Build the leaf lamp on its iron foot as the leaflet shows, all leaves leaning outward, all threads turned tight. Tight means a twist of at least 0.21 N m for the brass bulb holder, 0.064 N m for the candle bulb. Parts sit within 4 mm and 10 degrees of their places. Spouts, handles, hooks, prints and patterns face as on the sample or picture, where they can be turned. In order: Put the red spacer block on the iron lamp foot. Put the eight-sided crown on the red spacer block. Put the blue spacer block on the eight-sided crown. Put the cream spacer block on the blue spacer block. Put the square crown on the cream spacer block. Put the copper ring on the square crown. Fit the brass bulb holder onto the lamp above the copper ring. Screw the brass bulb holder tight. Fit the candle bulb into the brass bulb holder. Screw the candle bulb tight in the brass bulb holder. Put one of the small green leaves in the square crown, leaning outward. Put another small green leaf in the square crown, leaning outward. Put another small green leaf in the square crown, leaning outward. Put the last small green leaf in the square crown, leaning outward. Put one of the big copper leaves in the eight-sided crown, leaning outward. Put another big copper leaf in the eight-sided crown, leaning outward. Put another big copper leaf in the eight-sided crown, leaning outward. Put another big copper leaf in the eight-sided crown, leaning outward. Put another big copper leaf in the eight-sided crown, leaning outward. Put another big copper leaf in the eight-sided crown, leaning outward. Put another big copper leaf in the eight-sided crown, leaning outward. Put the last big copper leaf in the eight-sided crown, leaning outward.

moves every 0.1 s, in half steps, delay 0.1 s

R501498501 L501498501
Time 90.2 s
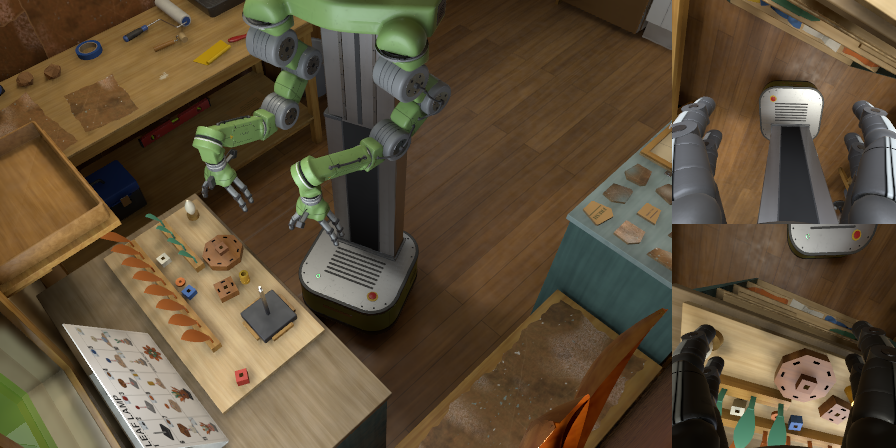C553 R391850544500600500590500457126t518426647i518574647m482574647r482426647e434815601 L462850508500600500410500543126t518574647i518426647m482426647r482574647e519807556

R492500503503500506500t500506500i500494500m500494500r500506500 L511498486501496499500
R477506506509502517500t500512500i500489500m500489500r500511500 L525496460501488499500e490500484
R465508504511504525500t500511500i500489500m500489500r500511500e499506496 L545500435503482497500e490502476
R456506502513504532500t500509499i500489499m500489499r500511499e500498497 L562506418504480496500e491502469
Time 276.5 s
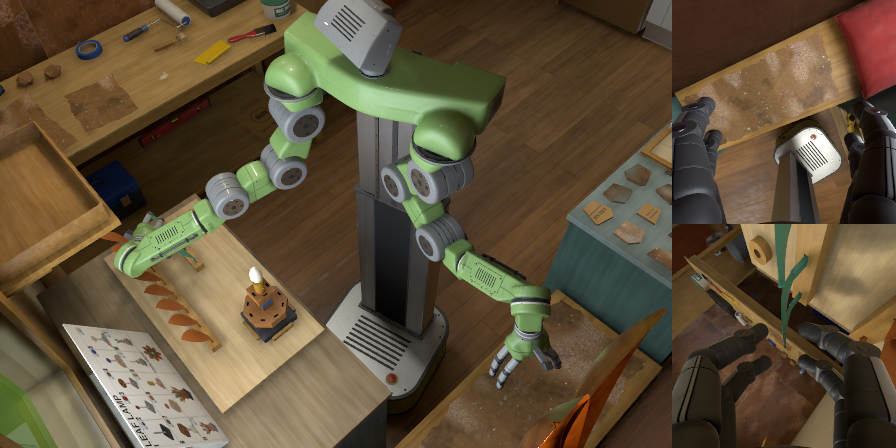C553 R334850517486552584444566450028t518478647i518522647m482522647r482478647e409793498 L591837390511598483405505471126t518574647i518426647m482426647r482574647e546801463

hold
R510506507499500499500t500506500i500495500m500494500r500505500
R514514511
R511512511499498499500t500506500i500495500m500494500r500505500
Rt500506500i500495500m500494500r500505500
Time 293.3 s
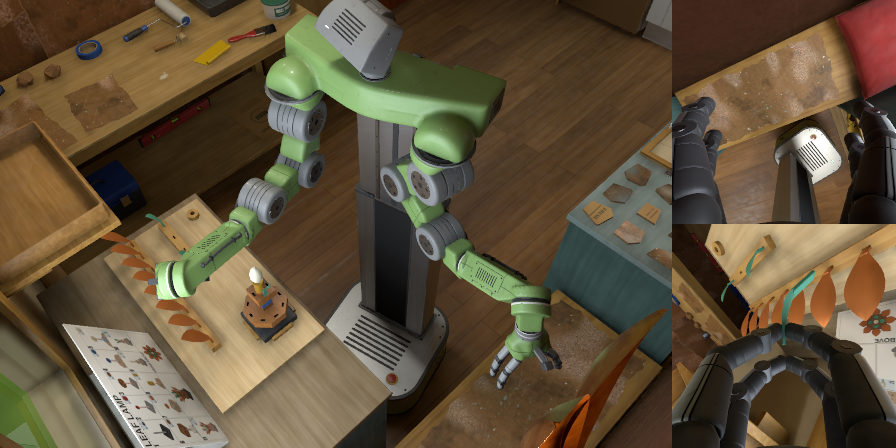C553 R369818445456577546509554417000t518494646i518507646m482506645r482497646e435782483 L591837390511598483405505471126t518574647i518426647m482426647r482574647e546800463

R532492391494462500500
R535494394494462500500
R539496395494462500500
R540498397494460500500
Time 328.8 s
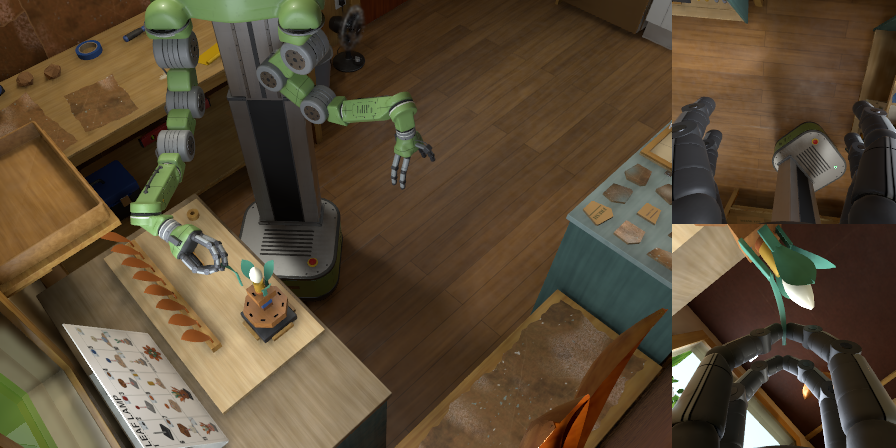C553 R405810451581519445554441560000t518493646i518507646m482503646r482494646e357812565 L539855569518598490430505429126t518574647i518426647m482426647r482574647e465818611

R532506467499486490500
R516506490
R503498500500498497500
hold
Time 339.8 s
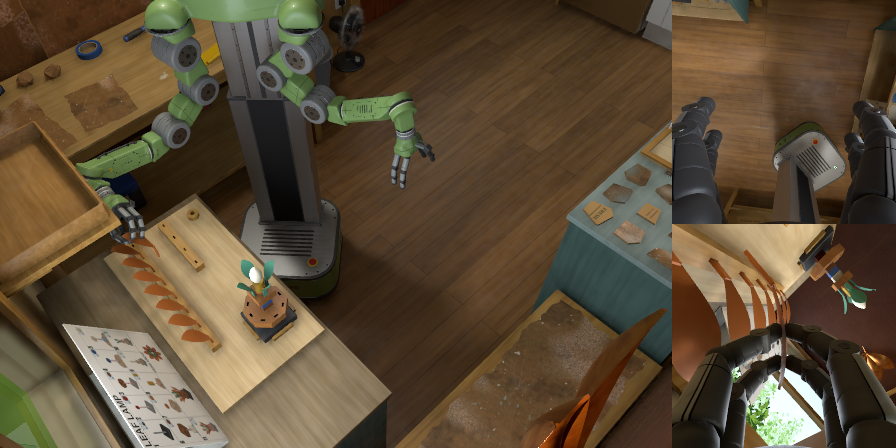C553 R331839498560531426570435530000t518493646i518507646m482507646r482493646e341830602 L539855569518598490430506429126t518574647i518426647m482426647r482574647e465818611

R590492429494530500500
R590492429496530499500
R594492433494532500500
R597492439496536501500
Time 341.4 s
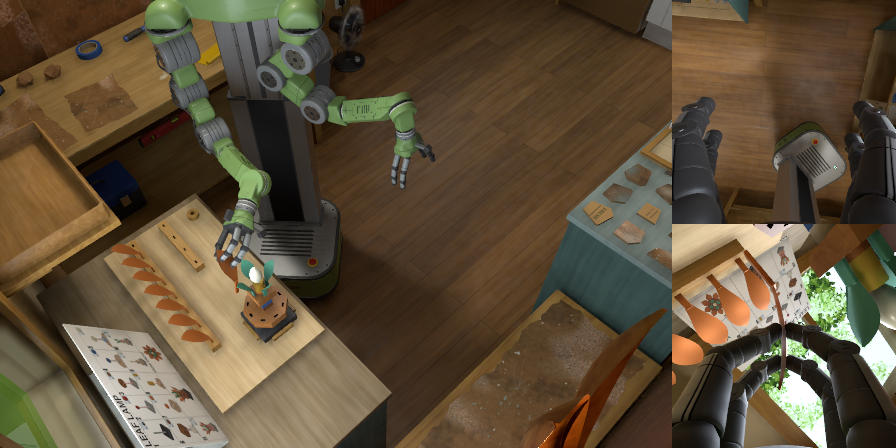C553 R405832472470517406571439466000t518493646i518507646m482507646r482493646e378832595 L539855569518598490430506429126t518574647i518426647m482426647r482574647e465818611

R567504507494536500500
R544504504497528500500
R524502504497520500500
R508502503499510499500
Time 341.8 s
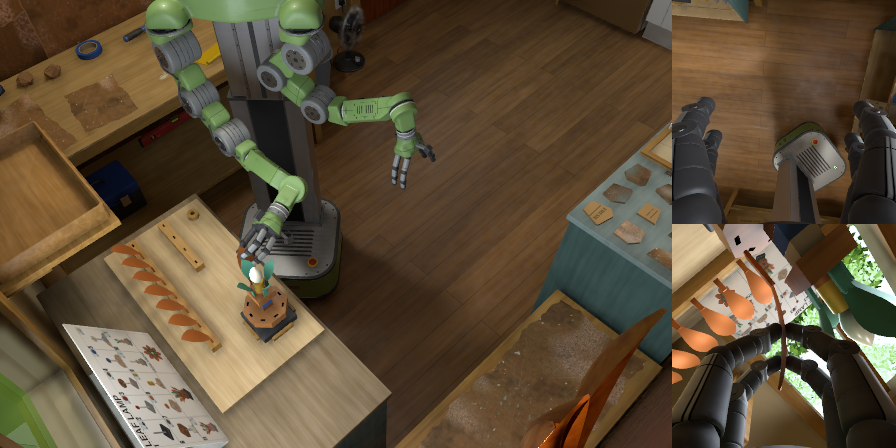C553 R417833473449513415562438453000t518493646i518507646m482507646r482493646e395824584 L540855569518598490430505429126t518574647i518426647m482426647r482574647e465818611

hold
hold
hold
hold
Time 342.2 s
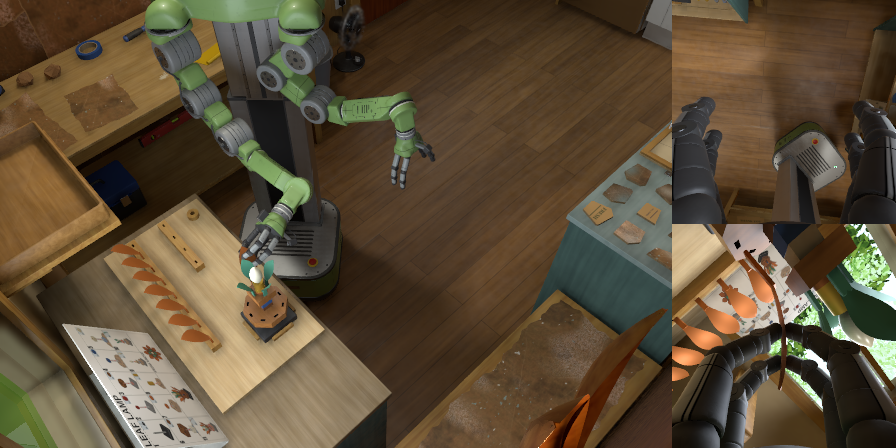C553 R417833473447513416561437452000t518493646i518507646m482507646r482493646e398822582 L539855569518598490430505429126t518574647i518426647m482426647r482574647e465818611

hold
R496498501
R494498503
hold
hold
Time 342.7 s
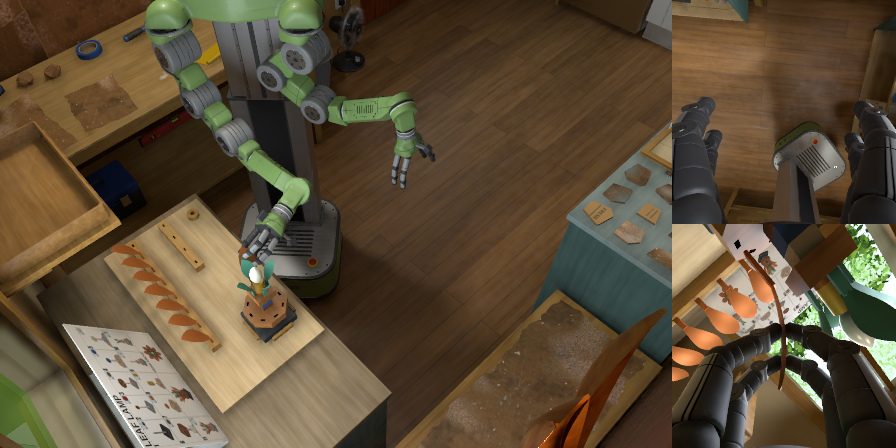C553 R417833473447513416561437452000t518493646i518507646m482507646r482493646e398822582 L539855569518598490430505429126t518574647i518426647m482426647r482574647e465818611

hold
R496504501500498500500
R494508503500496500500
R497512506
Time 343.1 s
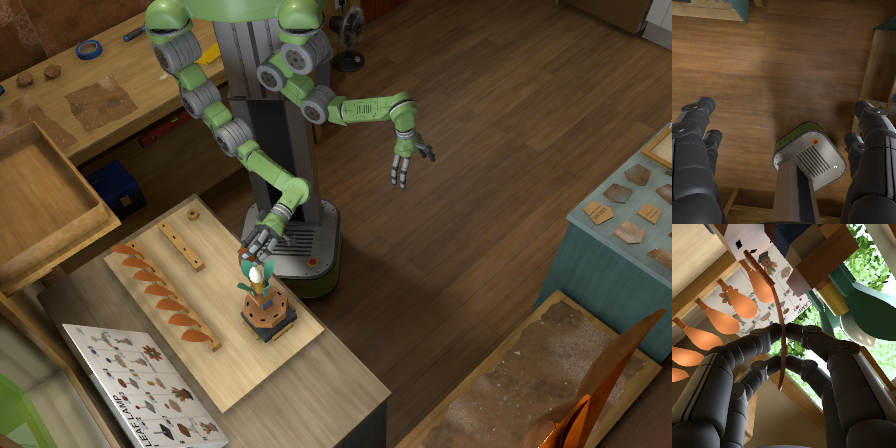C553 R417834473448513416561437452000t518493646i518507646m482507646r482493646e397823582 L539855569518598490430505429126t518574647i518426647m482426647r482574647e465818611

R501510507
R504506507
R504500507
R499498504503500497500
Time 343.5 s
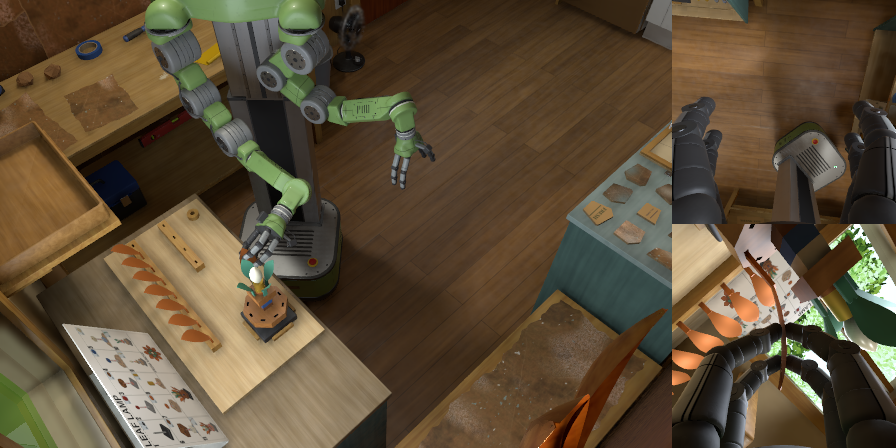C553 R417836474449513415562437453000t518493646i518507646m482507646r482493646e397824583 L539855569518598490430505429126t518574647i518426647m482426647r482574647e465818611

R494496500507500490500
R486496492514500483500
R479496485520500477500
R474496480521500476500
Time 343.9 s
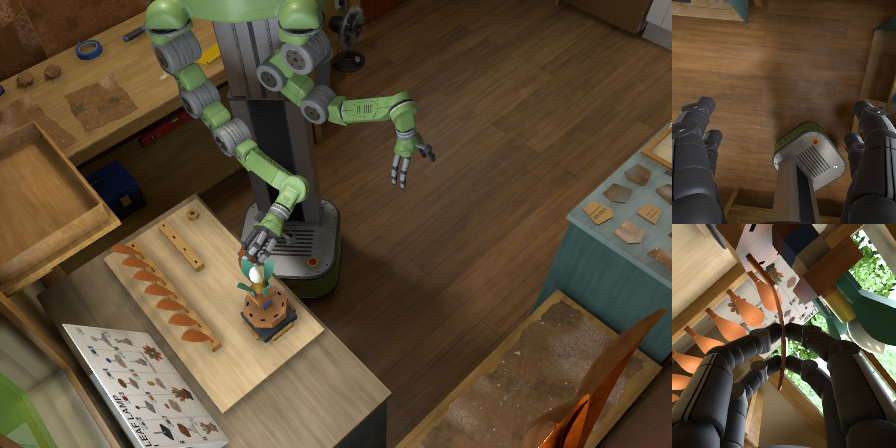C553 R416836473450523417557436448000t518493646i518507646m482507646r482493646e396823583 L539855569518598490430505429126t518574647i518426647m482426647r482574647e465818611

R476498482520500477500
R484500490514500486500
hold
hold
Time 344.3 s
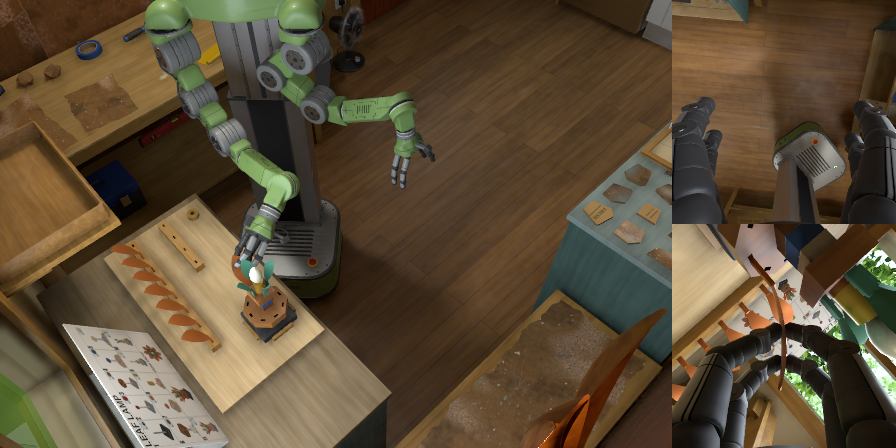C553 R413837469454539420548436440000t518493646i518507646m482507646r482493646e394820580 L539855569518598490430505429126t518574647i518426647m482426647r482574647e465818611

hold
hold
R497510503i500468479
R497520503t500516492i500475486m500478488r500524487
R499518501t500506497i500491496m500492496r500509496
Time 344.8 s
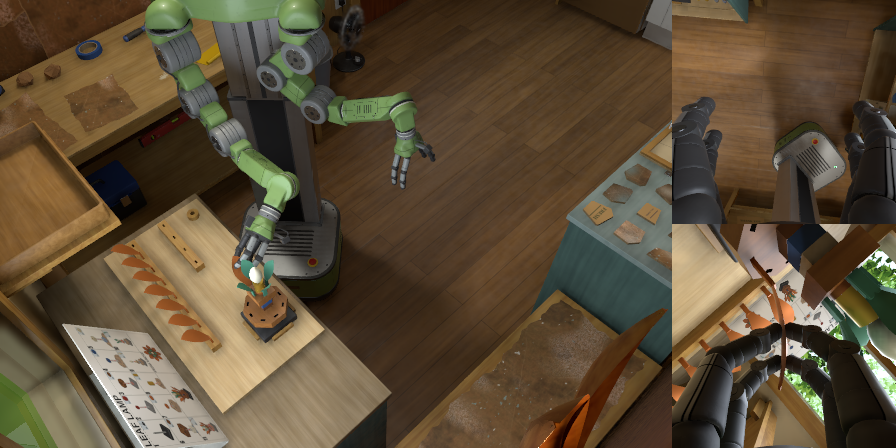C553 R413838469454539420548436440000t518493646i518507646m482507646r482493646e394820580 L539855569518598490430505429126t518574647i518426647m482426647r482574647e465818611

Rt500499500i500501500m500501500r500499500
Rt500499500i500501500m500501500r500499500
Rt500498500i500501500m500501500r500498500
Rt500498500i500501500m500501500r500498500
Rt500494500i500506500m500505500r500494500
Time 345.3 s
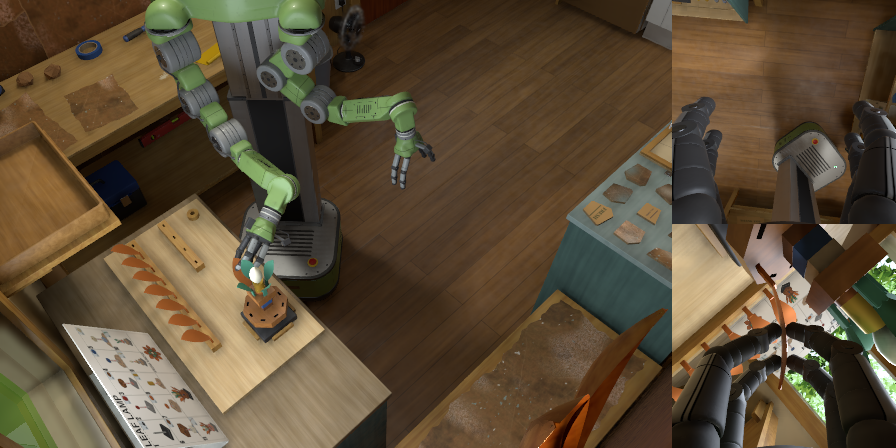C553 R413839469454539420548436441003t518491646i518510647m482509647r482490647e394821580 L539855569518598490430505429126t518574647i518426647m482426647r482574647e465818611

Rt500494500i500507500m500507500
R497498503t500496500m500505500
Ri500503500m500503500
hold
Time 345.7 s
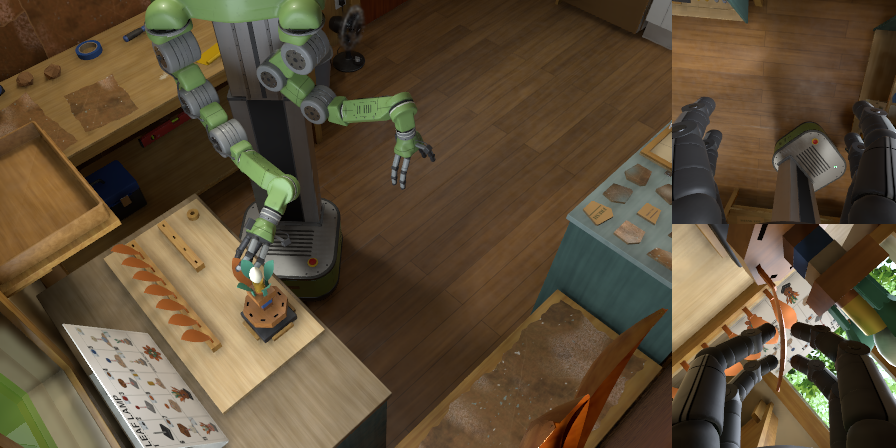C553 R413840469454539420548436440015t518485646i518515647m482515646r482485647e394821580 L539855569518598490430505429126t518574647i518426647m482426647r482574647e465818611

hold
R497488520497490494500
R493474535494482489500
R478460545493474487500e444546563
R461450543493470487500t500497500i500502499m500503500r500497499e434540564
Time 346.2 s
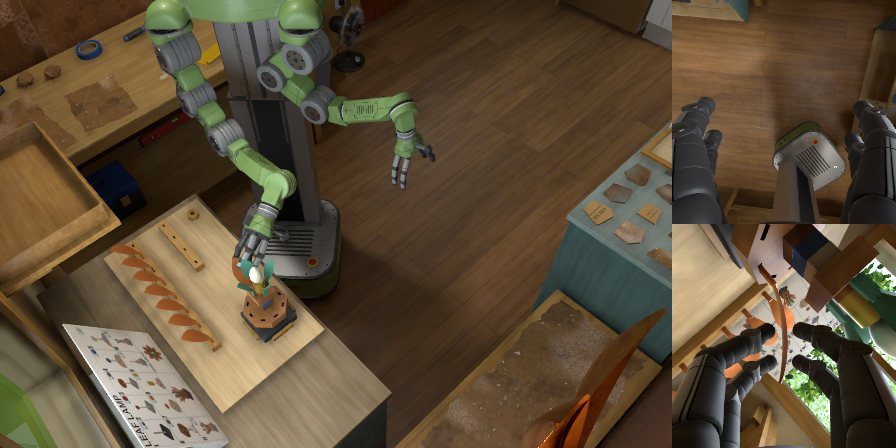C553 R413838472460539417550433445016t518484646i518516647m482516647r482484647e390824585 L540855569518598490430505429126t518574647i518426647m482426647r482574647e465818611

R441452531494466489500t500493500i500507499m500507500r500493499e424534563
R425456516494464492500t500493500r500493500e424524557
R409474500494464494500i500505500e427522551
R400486488494462497500e434518541
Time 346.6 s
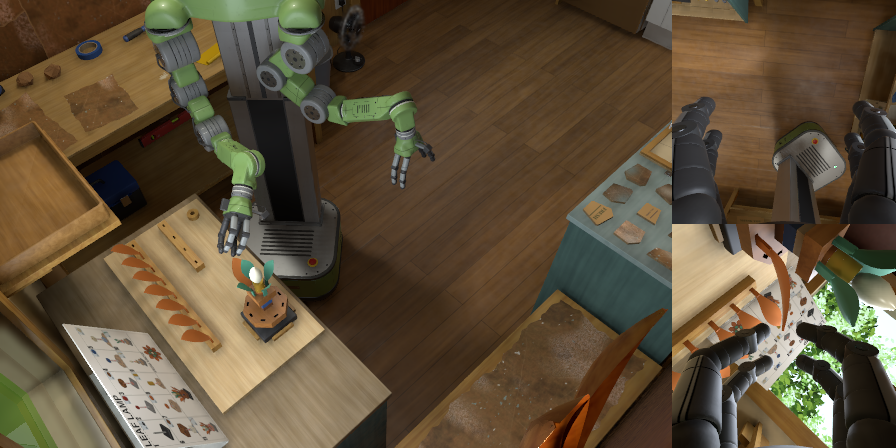C553 R403828479484538409555427460027t518479646i518521646m482521647r482479646e375831597 L539855569518598490430505429126t518574647i518426647m482426647r482574647e465818611

R391498482493460499500
R385502482493460499500
R381508489494462500500
R381510498493464501500
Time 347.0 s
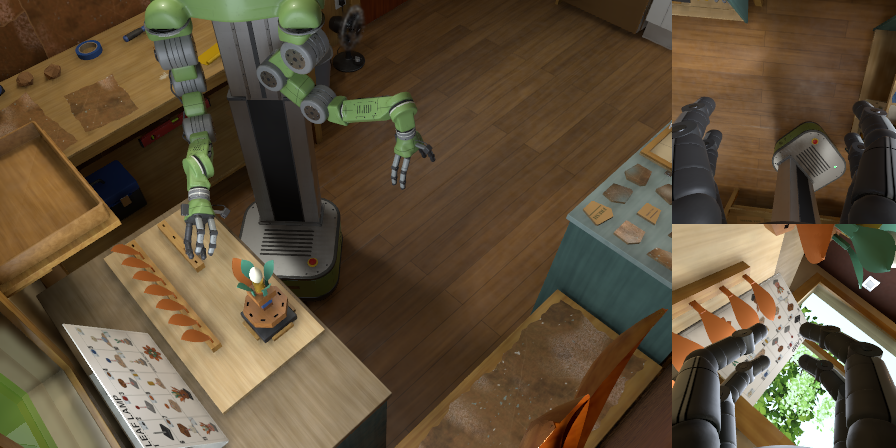C553 R382827475511535407562425479030t518477646i518523646m482523647r482477647e363834604 L539855569518598490430505429126t518574647i518426647m482426647r482574647e465818611

R383514513492464500500
R387512526490466499500
R391510542490470499500
R397510553492472500500
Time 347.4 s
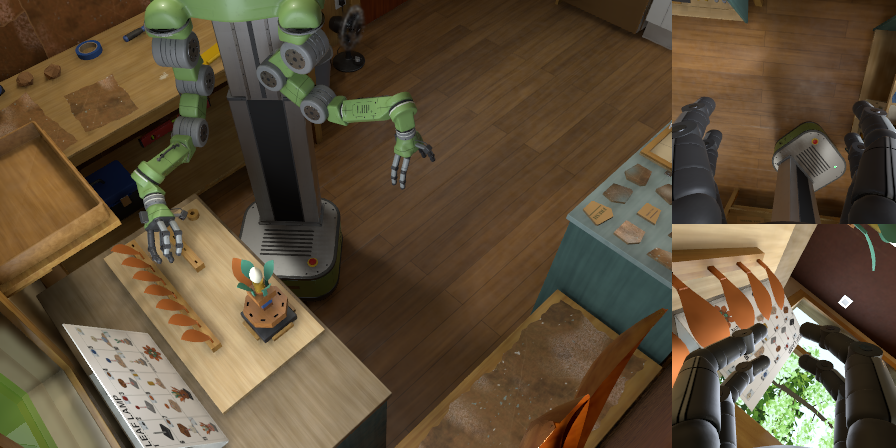C553 R359830477533530411565424498030t518477646i518523646m482523647r482477647e355835604 L539855569518598490430505429126t518574647i518426647m482426647r482574647e465818611

R403510564492474500500
R406510570492474500500
R407512571493474501500
R407512568492474503500
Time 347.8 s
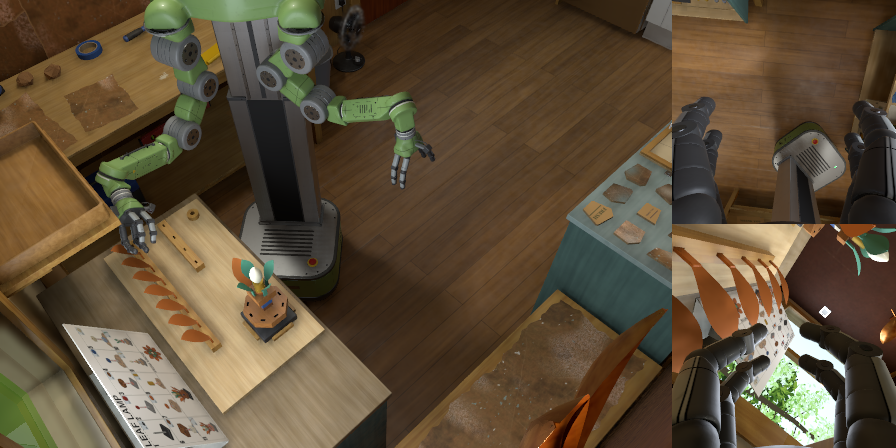C553 R338832489549525416564424515030t518477646i518523646m482523647r482477647e348836604 L539855569518598490430505429126t518574647i518426647m482426647r482574647e465818611

R406516564496476504500
R406520556500476506500
R413526537503474508500
R427534520503472511500
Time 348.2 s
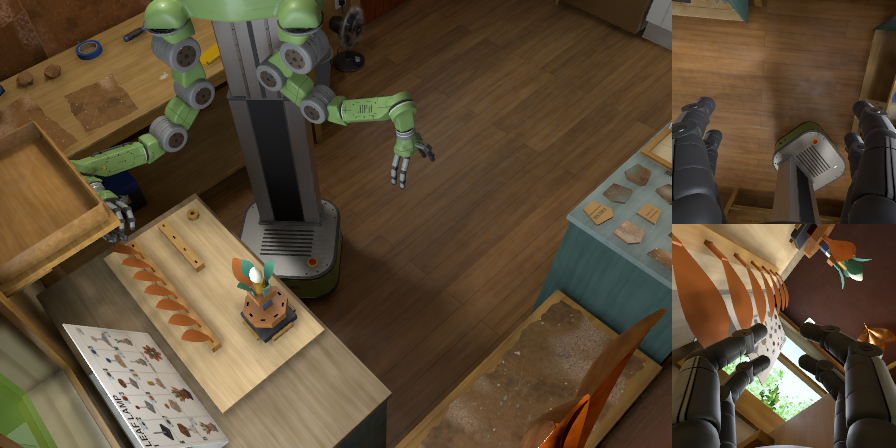C553 R319835502562523425562427529030t518477646i518523646m482523647r482477647e336833601 L539855569518598490430505429126t518574647i518426647m482426647r482574647e465818611

R453538502504472513500
R479540487506474514500
R503542475507476513500
R518540470507478513500
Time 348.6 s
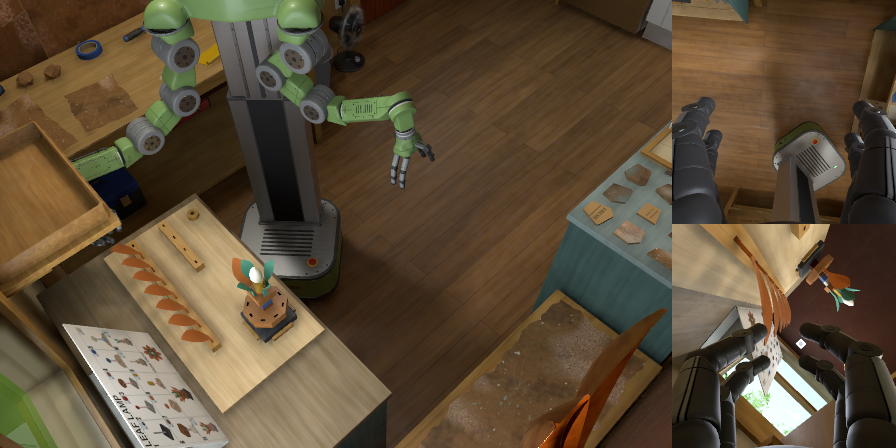C553 R308843504573529439561431540030t518477646i518523646m482523647r482477647e322826591 L539855569518598490430505429126t518574647i518426647m482426647r482574647e465818611

R527530473506480511500
R525518480504484510500
R516508490
R507502499501498504500
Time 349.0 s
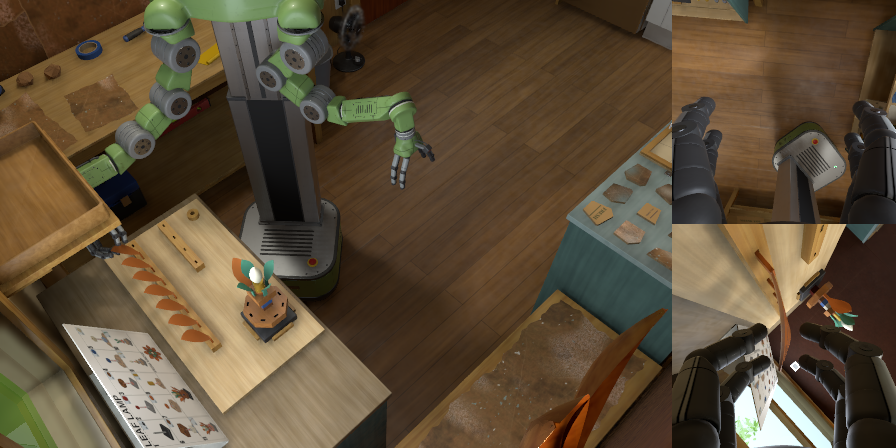C553 R312850498579537451559434546030t518477646i518523646m482523647r482477647e318821583 L539855569518598490430505429126t518574647i518426647m482426647r482574647e465818611

R501498501
hold
R503498503500500500500t500502500i500498500m500497500r500503500
R507506507t500505500i500496500m500495500r500505500
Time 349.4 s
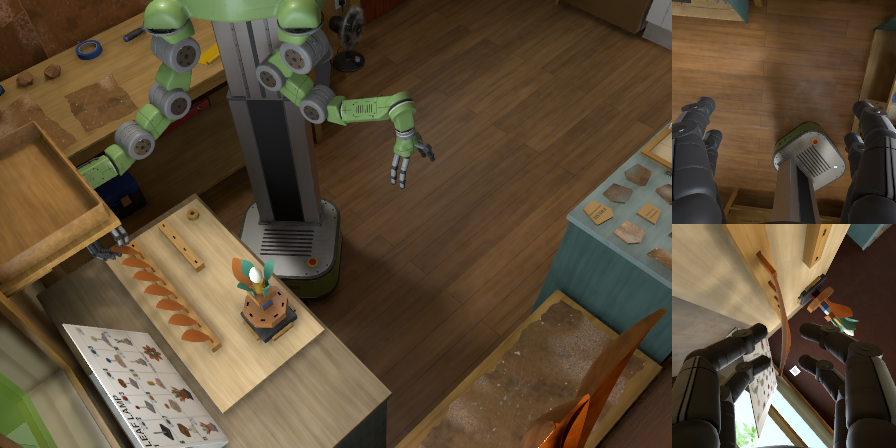C553 R313851498579538452560435546030t518477646i518523646m482523647r482477647e318821582 L539855569518598490430505429126t518574647i518426647m482426647r482574647e465818611

R513512510r500505500
R510510510t500505500i500496500m500495500r500505500
Rt500505500i500496500m500496500r500505500
Ri500496500
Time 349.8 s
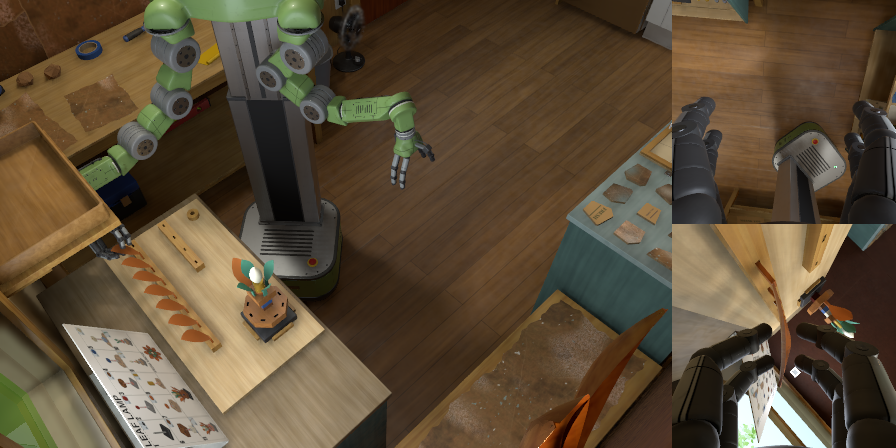C553 R315853499579538452560434546021t518482646i518519646m482518647r482482647e320822583 L539855569518598490430506429126t518574647i518426647m482426647r482574647e465818611

Rm500496499r500504499
Rt500509497i500487496m500486495r500514495
Rt500504500i500497500m500496500r500505500
Rt500503501i500497501m500498501r500503501
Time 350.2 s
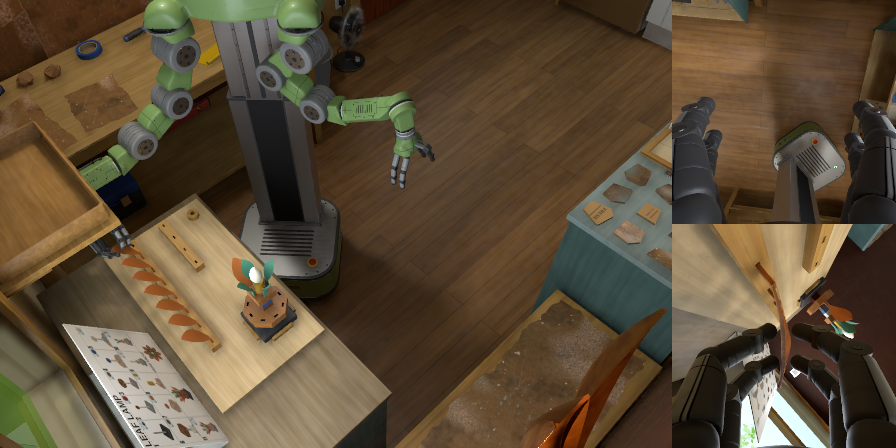C553 R315853499579538452560434546010t518488646i518514646m482512645r482489646e320822583 L539855569518598490430505429126t518574647i518426647m482426647r482574647e465818611

Rt500501502i500504502m500504502r500496502
Rt500504501
Rt500505500m500503500r500497500
Rt500508496i500488495m500488495r500514494
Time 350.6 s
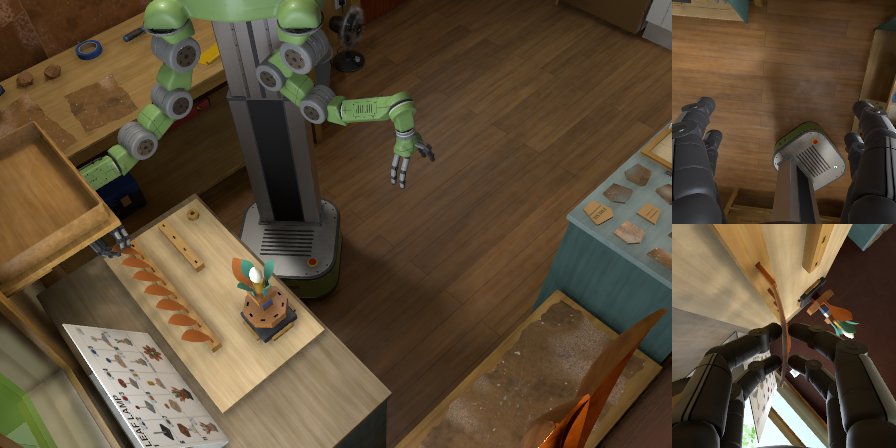C553 R315853499579538452560434546005t518492647i518513647m482512647r482489647e320822583 L539855569518598490430505429126t518574647i518426647m482426647r482574647e465818611

Rt500515491i500475488m500475488r500526487
Rt500520487i500467482m500467482r500533481
R501496501i500470484m500470484r500528484
R501484501i500471484m500471484
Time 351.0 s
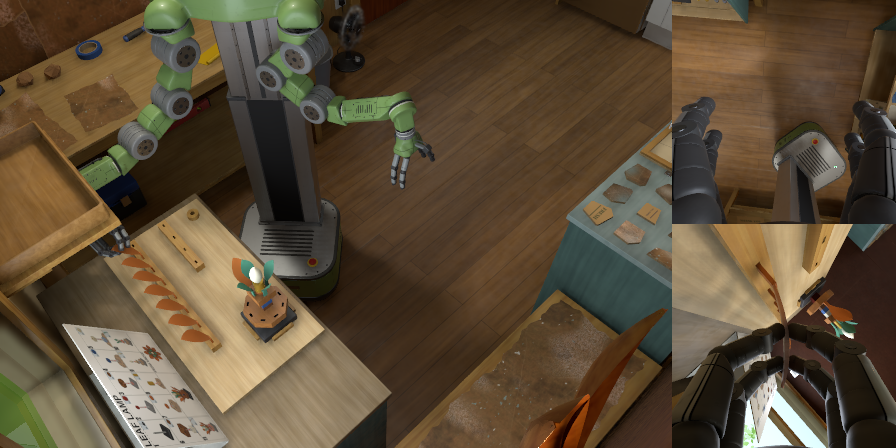C553 R315853499579538452560434546000t518495646i518509645m482509645r482494645e320822583 L539855569518598490430505429126t518574647i518426647m482426647r482574647e465818611

R500472500
R499468501r500528483
R501474501
R509482506
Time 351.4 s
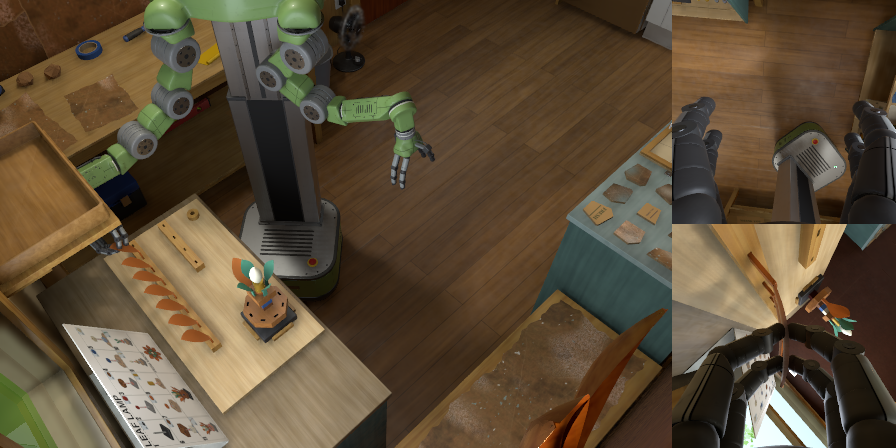C553 R314849499579538452560435546000t518495645i518509646m482508646r482494645e320821583 L539855569518598490430505429126t518574647i518426647m482426647r482574647e465818611

R518484513
R533486521
R548486531
R570486543
